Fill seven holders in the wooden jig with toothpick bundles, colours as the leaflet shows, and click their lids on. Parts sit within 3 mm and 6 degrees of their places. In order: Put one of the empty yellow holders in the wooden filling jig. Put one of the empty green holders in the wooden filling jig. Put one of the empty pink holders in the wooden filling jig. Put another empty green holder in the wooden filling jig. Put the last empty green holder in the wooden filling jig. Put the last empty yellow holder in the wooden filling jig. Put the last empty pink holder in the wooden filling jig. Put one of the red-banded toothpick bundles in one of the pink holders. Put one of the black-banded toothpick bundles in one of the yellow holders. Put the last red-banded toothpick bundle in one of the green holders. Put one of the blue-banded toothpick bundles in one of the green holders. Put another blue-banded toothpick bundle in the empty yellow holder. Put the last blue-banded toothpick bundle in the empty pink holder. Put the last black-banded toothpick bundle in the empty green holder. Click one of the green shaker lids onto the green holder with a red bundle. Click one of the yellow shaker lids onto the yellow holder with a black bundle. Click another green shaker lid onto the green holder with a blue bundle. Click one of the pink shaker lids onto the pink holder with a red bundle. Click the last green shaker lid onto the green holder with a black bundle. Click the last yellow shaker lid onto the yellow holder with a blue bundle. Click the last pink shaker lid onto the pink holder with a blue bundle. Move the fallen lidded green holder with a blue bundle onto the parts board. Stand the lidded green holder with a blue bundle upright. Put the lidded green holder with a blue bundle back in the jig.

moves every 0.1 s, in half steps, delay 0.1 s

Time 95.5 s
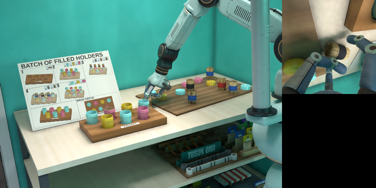C519 R503644635466594501406466503073t500528602i545526647m454526647e568520595

hold
hold
Ri491495500m509495500
Ri496498502m504498502
Ri496498502m504498502
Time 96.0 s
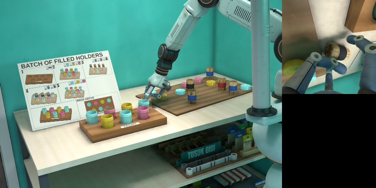C519 R503644635466594501406466503067t500529602i542524647m458524647e568520595

Ri496498502m504497502
Ri496497502m504497502
Ri496497502m504497502
Ri496497502m505498502
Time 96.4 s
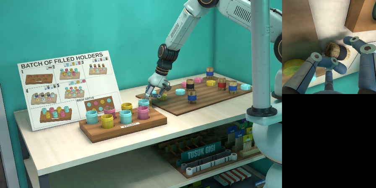C519 R503644635466594501406466503061t500528602i538522650m462522650e568520595

Ri495497501m505497501
Ri493497501m507496501
Ri493496500m507496500
Ri492496500m508496500
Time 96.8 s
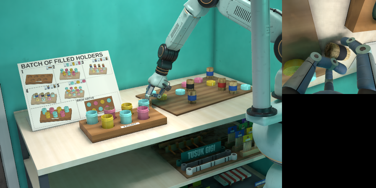C519 R503644635466594501406466503052t500528602i532518651m469518651e568520595

Ri492496499m508495499
Ri499499498m501500498
Ri492495499m509495499
Ri492496499m509496499
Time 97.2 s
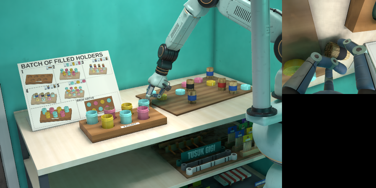C519 R503644635466594501406466503044t500529602i527515650m473515650e568520595

hold
Ri492499499m507498499
hold
hold
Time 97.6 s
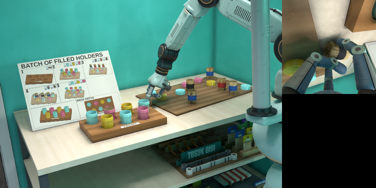C519 R503644635466594501406466503042t500529602i527514652m474513652e568520595

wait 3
R500472500499500502500
R500442500
R502428501
R500428500
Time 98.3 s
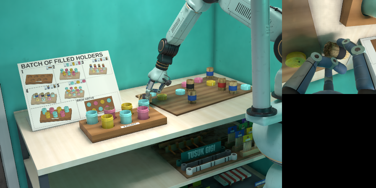C519 R503634635465594501406465503042t500528602i527513652m474513652e570514593

R500430500
R500432500
R502436501499498497500
R504444500501494494500
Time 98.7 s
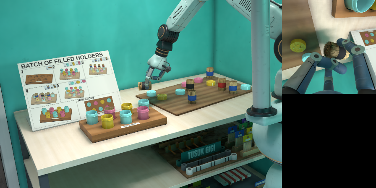C519 R504619635466594501406466503042t500529602i527513652m474513652e575505588

R506460501501488489500
R508472502500484487500
R510484503500478482500
R512492504502476479500
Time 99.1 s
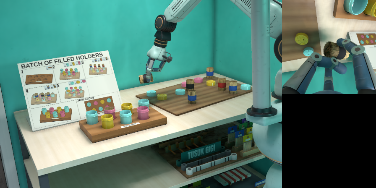C519 R506612636475597498404475491042t500528602i527513652m474513652e575504587

R512494504503474477500
R511494501505474478500
R513494502506474479500
R513494502506474479500
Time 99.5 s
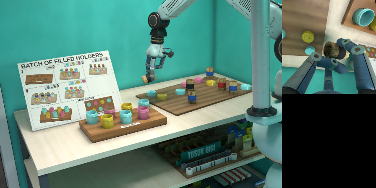C519 R509611636492600498405492471042t500528602i527513652m474513652e572507587

R511494501508474479500
R509496500508474479500
R512496499511474479500
R512496499512474481500
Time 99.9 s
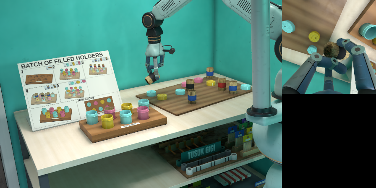C519 R512610637508600504412509453042t500528602i527513652m474513652e568508585

R510494498512474481500
R510494498512476481500
R510496498513476482500
R513496497515474483500
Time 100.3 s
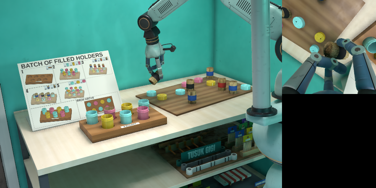C519 R515609637519597516425525439042t500528602i527513652m474513652e566508582

R512496495518474482500
R512496495518478482500
R514498494518482482500
R516500495521488481500
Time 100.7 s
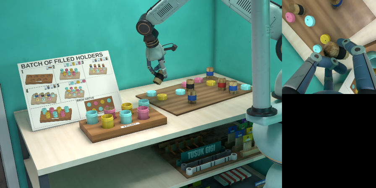C519 R518608636527591532441542431042t500529602i527513652m474513652e565506578

R517500493523492480500
R520502492526496480500
R521504490527500478500
R521504490527500478500
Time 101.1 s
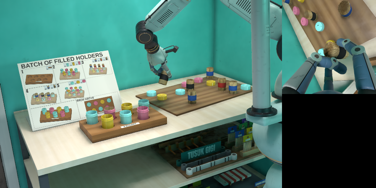C519 R523608635539578549452563439042t500528602i526514652m474513652e561507574

R520504492526500480500
R522506491527500478500
R521506493527502478500
R520506492529502479500
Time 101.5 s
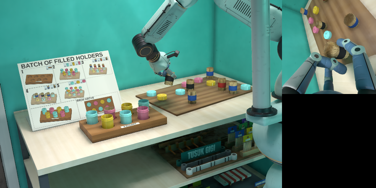C519 R528608634550559563463581454042t500529602i526514652m474513652e556512571

R517510493526500480500
R518516491523500480500
R514526494519500485500
R511538496514500489500
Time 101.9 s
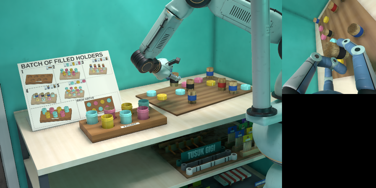C519 R531611633557540572475592469042t500528602i526514652m474513652e550520570

R505550498508500493500
R503560499504500496500
R503560499
R501552498
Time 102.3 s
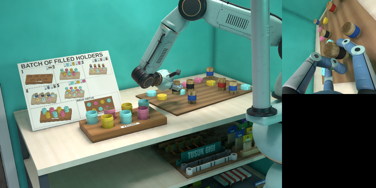C519 R532623632558534574479594473042t500528602i526514652m474513652e545531571

R500538500
R500522500
R500510500
hold
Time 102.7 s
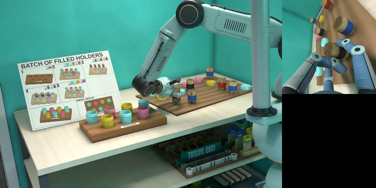C519 R532629632558535574478594473042t500528602i526514652m474513652e544536571

hold
hold
hold
R500504500
R500508500
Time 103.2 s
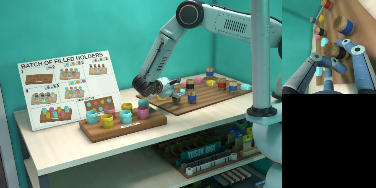C519 R532629632558535574478594473042t500528602i526514652m474513652e544536571

R500508500
R500508500
R500510500
R500510500
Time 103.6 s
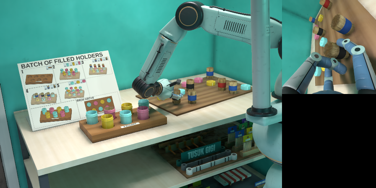C519 R532631632558535574479594473042t500529602i526514652m474513652e543538572

R500508500
R500508500
R500510500
R500510500
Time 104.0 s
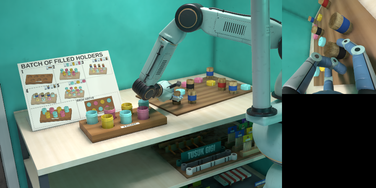C519 R532633632558535574478594473042t500528602i526513652m474512652e543539572

R500510500
R500498500
hold
hold
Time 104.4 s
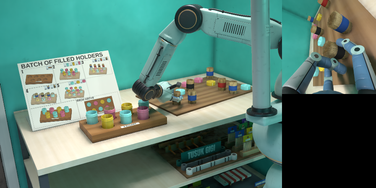C519 R532633632558535574478594473042t500528602i526513652m474511652e543539572

hold
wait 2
Ri509505500m492505500
Ri510506501m491506501
Ri511506501m489506501
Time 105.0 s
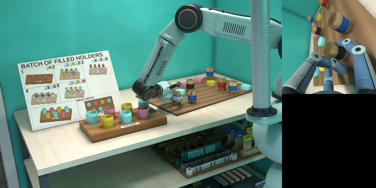C519 R532633632558535574478594473050t500529602i532517652m469515652e543539572

Ri506504499m495504499
Ri504503498m496504498
Ri504504498m496504498
Ri504503498m496504498
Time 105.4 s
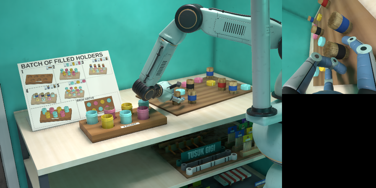C519 R532633632558535574478594473061t500528602i538521651m463520651e543539572

Ri504503498m496503498
Ri504503498m496503498
Ri504503498m496503498
Ri503502498m496503498
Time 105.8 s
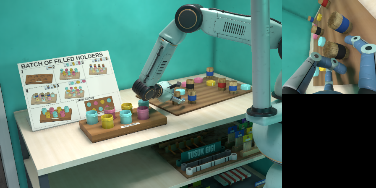C519 R532633632558535574478594473068t500528602i543525648m458524648e543539572

Rm497502498
R500496500
R497472496496500504500
R493444492491500509500m499501500
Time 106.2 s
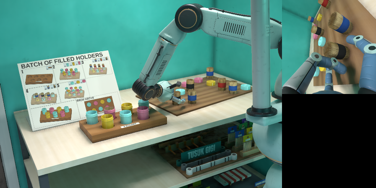C519 R532631632558536573477593472072t500529602i545526647m455526647e544536571

R492432489488500510500
R494430490487500509500
R495438493486500511500
R497448496485500512500
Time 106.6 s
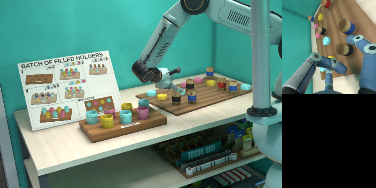C519 R530617630554548569470588463072t500528602i545526647m455526647e550520569

R500460500481500515500
R504474504478500518500
R506486510475500519500
R508492511472500520500
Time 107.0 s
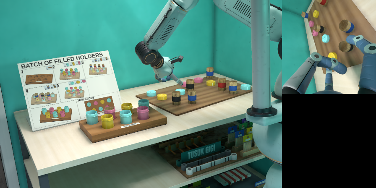C519 R531611630547565560460576449072t500529602i545526647m455526647e558508570

R510496512471500521500
R510498512473500522500
R509496513474500520500
R508496511472500520500
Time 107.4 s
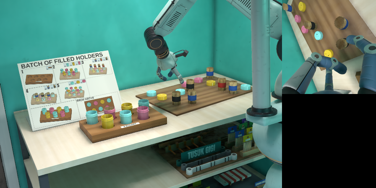C519 R533611632535582545450557435072t500528602i545526647m455526647e567500574

R510498512471500521500
R510500512473500522500
R510500512474500520500
R510500512474500520500
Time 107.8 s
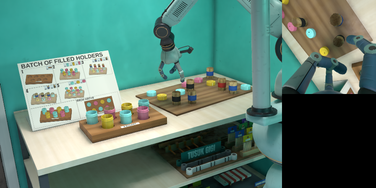C519 R534611634521594527442534426072t500529602i545526647m455526647e575496578

R509500513473500522500
R508500511474500520500
R506500510475500519500
R507500508478500516500
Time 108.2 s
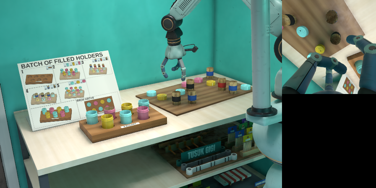C519 R535611636506599508439510422072t500528602i545526647m455526647e581496583

R505500507486500511500
R503502504492500507500
R500502500496500504500
hold
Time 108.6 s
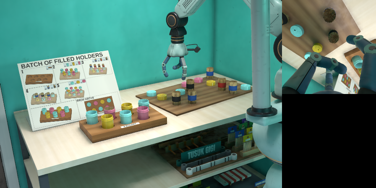C519 R536611637500600501438500421072t500528602i545526647m455526647e583496585

hold
hold
R500498500t500489516i486492500m514492500
R500496500t500457539i488493500m513493500
Rt500443539m510494500
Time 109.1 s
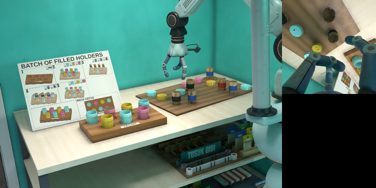C519 R536611637500600501438500421049t500514622i536521647m464521647e583496585

Rt500454523
Rt500473508
Rt500488502
hold
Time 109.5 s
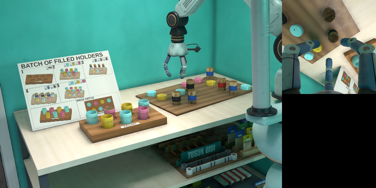C519 R536611637500600501438500421058t500466646i533519647m467519647e583496585

Rt500497501
Rt500498501
Rt500499500
R500502500
R497512496
R495528493
R490548488500502500500
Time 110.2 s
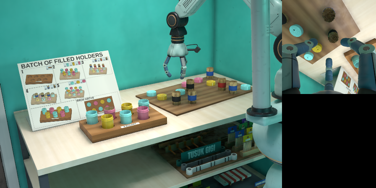C519 R535613636500600500438500421060t500462647i533519647m467519647e582497586

R488564485
R490556488500502500500
R495538493
R499518497
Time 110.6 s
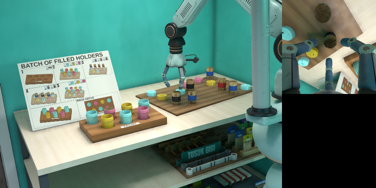C519 R533624634500600500437500422060t500462647i533519647m467519647e578502589

R500504500500500500500
hold
hold
R498518499t500505500i495497500m505497500
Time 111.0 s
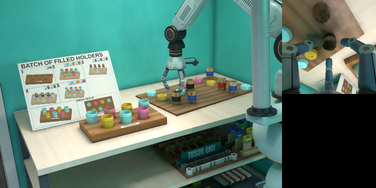C519 R533626633500600500437500422060t500462647i533519647m467519647e578503589

R497532496
R496532498t500505500i495497500m505497500
R498522499t500505500i495497500m505497500
R500510500t500505500i495497500m505497500
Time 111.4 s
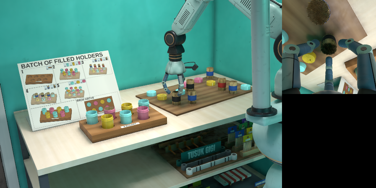C519 R533632633500600500437500422046t500469647i527516647m473515647e576506590

Rt500505500i495497500m505497500
Rt500505500i495497500m505497500
Rt500502500i495497500m505497500
R500502500t500503499i495497498m504498498
Rt500508497i489494495m510494495
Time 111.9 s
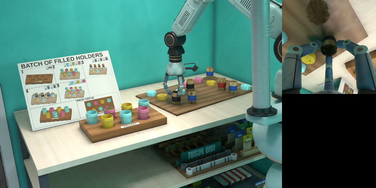C519 R533632633500600500437500422037t500472647i523513648m478513647e576506591

Rt500513495i483491492m516491492
R500498500t500514495i483490492m517490492
R500484500
R500464500t500513495i484490492
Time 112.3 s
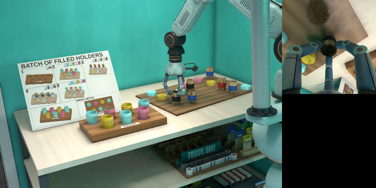C519 R533631633500600500437500422035t500474647i522513647m478512646e576506590

R500434500
R498414499
R488420492
R473440482
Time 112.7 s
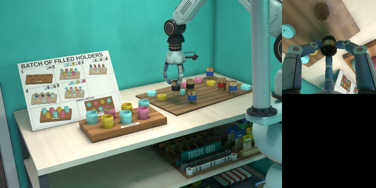C519 R532615632500600500437500422035t500474647i522513647m478512646e580497585

R446460466
R421476449
R407490440
R405496439
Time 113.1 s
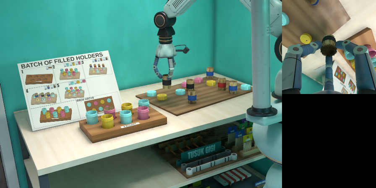C519 R517609622500600501437501422035t500474647i522513647m478512646e574498579

R405498439
R405498439
R406498437
R407500440
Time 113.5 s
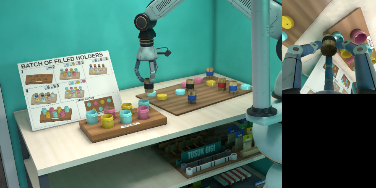C519 R496608609501600501437501422035t500474647i522513647m478512646e563504573

R411502442
R418506445
R439512460
R466516478
